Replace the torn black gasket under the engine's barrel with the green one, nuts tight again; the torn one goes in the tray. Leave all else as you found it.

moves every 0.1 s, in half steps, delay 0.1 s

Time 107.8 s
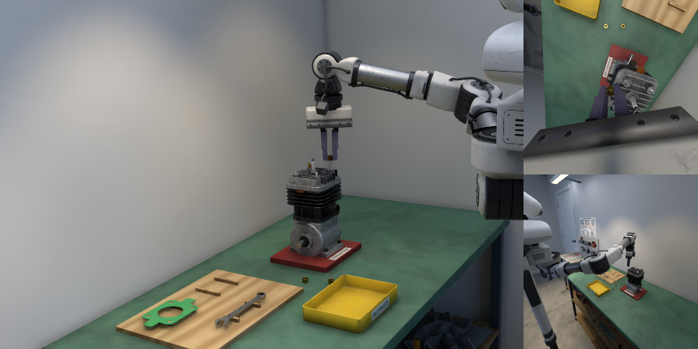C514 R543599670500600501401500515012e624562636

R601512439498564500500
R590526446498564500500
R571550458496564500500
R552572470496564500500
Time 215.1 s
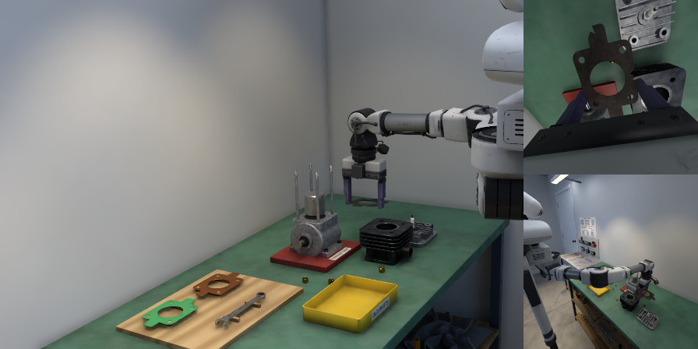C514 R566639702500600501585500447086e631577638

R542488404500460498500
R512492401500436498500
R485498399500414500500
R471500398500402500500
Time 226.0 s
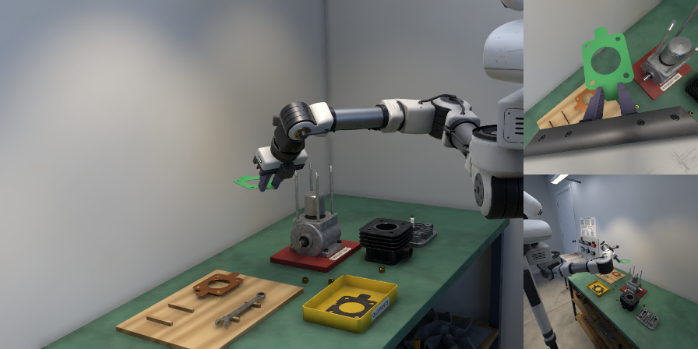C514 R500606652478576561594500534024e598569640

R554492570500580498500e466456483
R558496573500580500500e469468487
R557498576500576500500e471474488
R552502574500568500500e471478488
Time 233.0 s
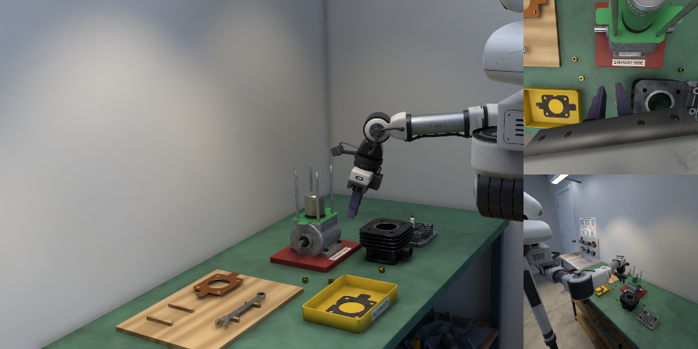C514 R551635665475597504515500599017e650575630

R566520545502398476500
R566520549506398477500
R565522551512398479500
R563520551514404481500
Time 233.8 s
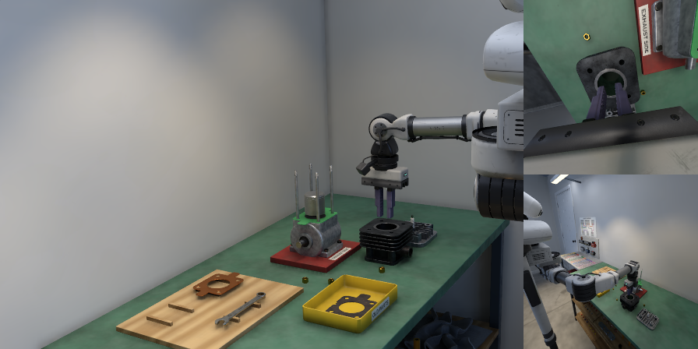C514 R573641681501600500416501555017e648578632

hold
R500500500
R500504500
R500522500
R500538500
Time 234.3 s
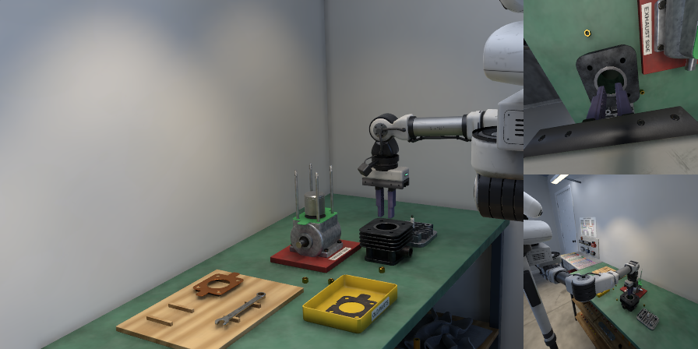C514 R573642681501600500416501554017e648578632

R500540500
R502534500
R500528500
R500524500
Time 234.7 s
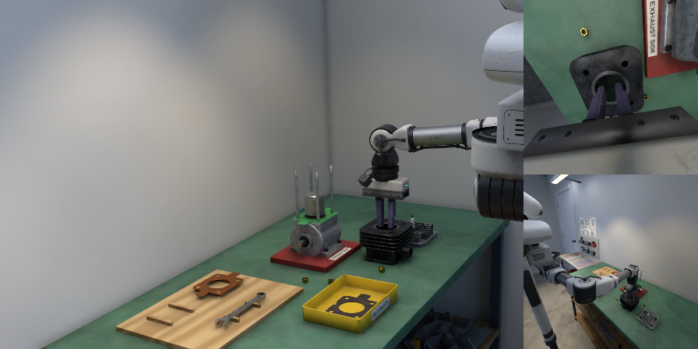C514 R573650681501600500416501554017e648582632

R500518500
R500510500500500500527
hold
hold
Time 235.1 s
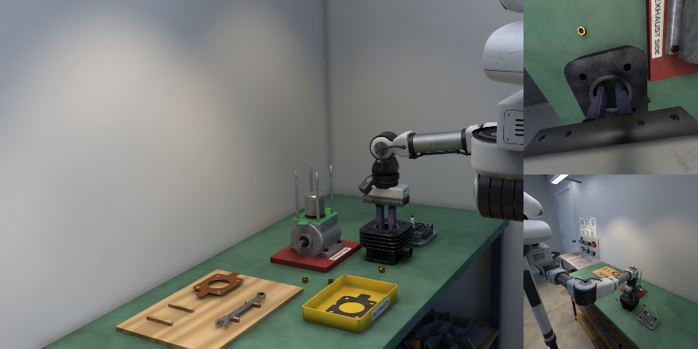C514 R573653681501600500416501554017e647583632

hold
hold
hold
hold
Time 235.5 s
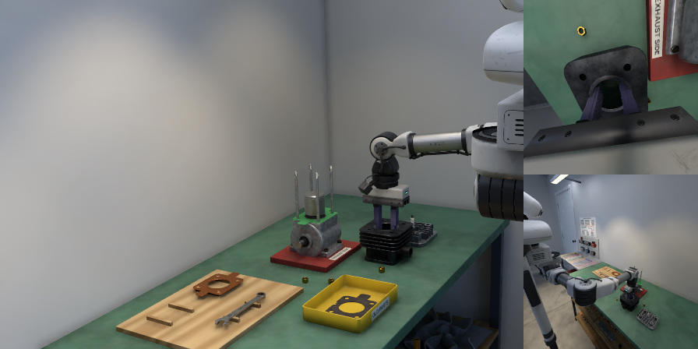C514 R573653681501600500416501554031e648583632

hold
hold
hold
hold
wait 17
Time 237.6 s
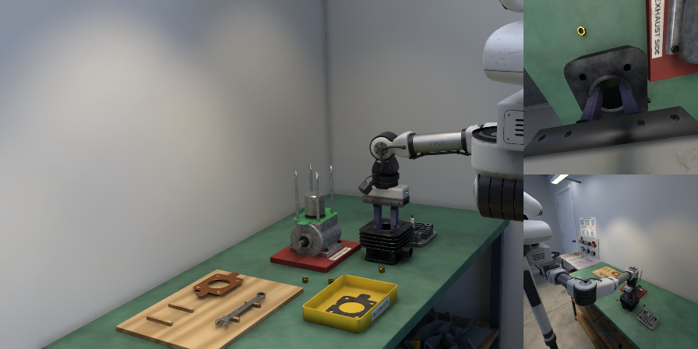C514 R573653681501600500416501554031e648583632

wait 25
R500490500
R500474500
R500430500
R500386500
R502364500
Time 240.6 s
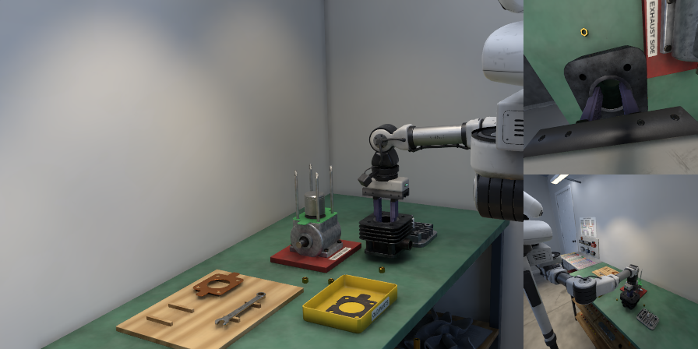C514 R573641681501600500416501554031e648577632

R500366500
R500368500
R500368500
R500368500
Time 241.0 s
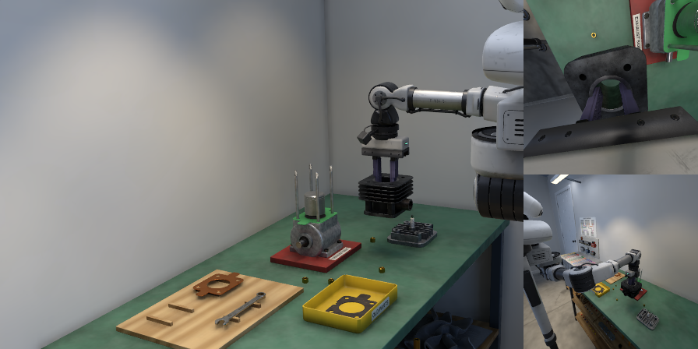C514 R573614681501600500416501554031e646564630

R496372500
R484384505
R471400510
R447424518
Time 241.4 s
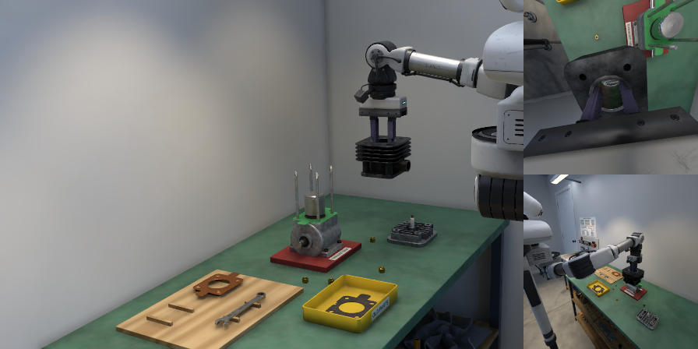C514 R570591683501600500416501554031e639554629

R428446526
R407468534
R393484539
R385492540
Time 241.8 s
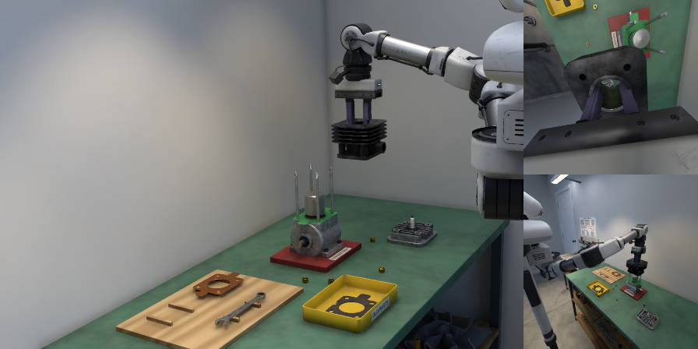C514 R552584690501600499416501554031e617552634

R389496539
R412510531
R444522521
R475520510502500500500
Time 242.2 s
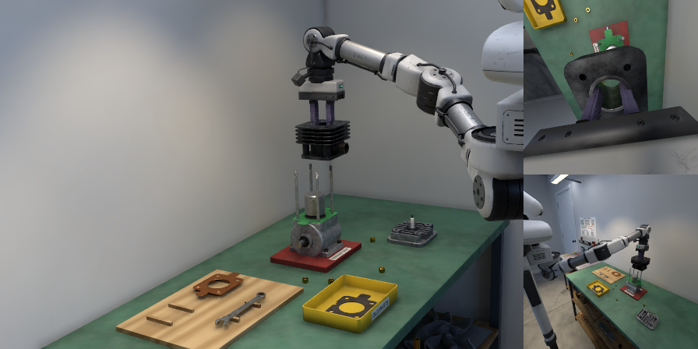C514 R533587696501600499416501554031e592555634

R494510504
hold
hold
R502492498
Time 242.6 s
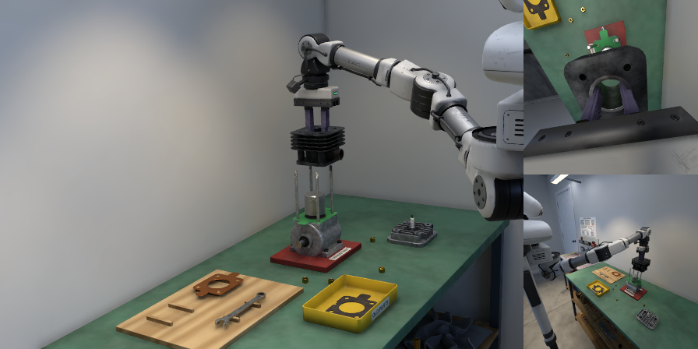C514 R532590697501600500416501554031e591556635

hold
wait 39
R497492490
R492494481
R488494475
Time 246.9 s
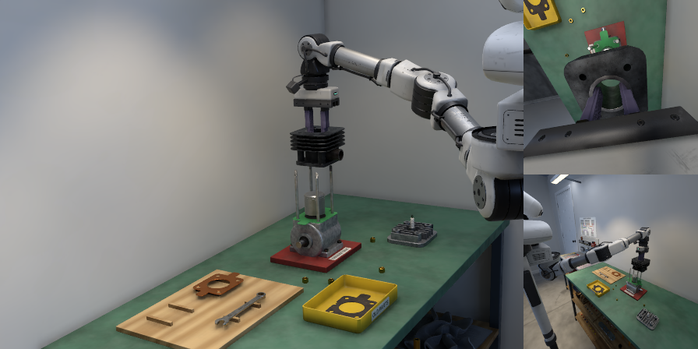C514 R531590695501600500416501554031e593556635

R486494473
R488494475
R490494481502500498500
R495494488
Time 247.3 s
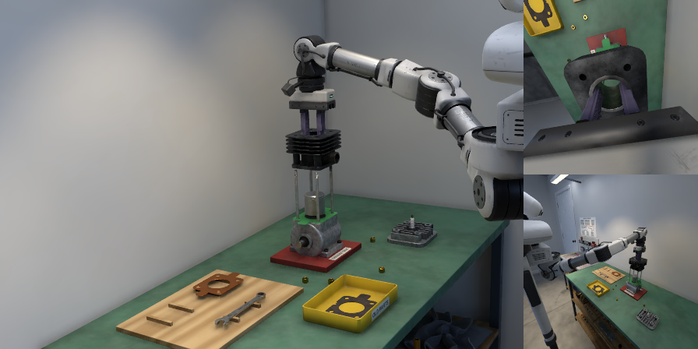C514 R528591691502600501416501554031e595556635

R497494492
R502498496
R502500498
R502504498
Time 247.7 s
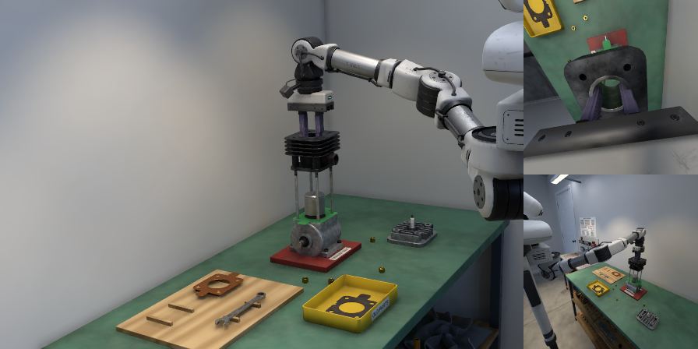C514 R528592690502600501416501554031e595556635

R500504498
R502502498
R502498498
hold
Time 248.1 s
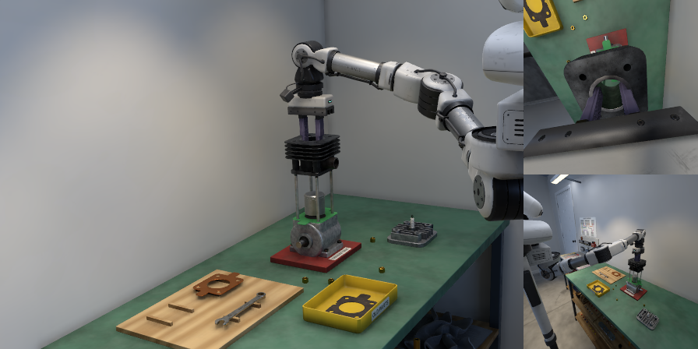C514 R528594690502600501416501554031e596557636

hold
hold
R500508498
R500524498
R502540500
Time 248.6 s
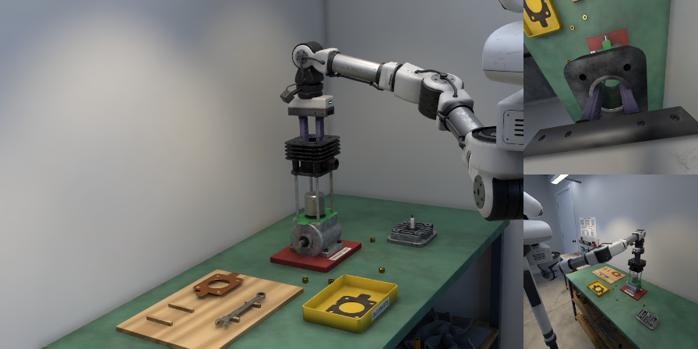C514 R527596690502600501416501554031e597559636

R502544500
R502540498
R502532498
R502524498
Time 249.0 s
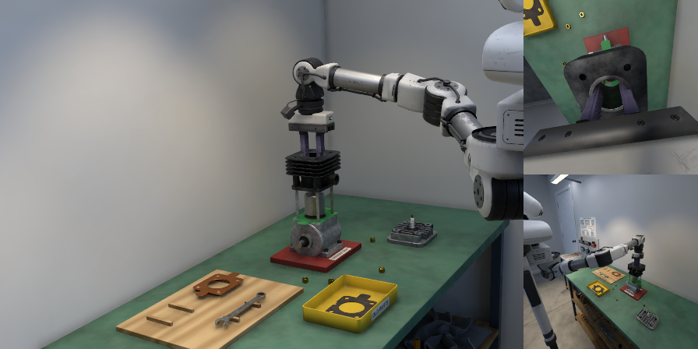C514 R528607690502600501416501554031e600563638

R502520498
R502528498
R502538500
R502544500
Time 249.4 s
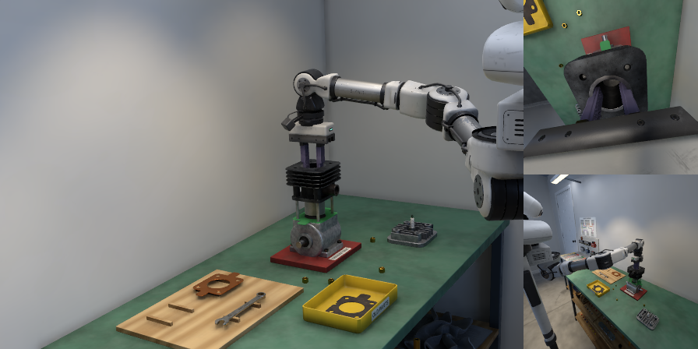C514 R528614690502600501416501554031e601567639

R502542498
R502530498
R502520498
R502510498
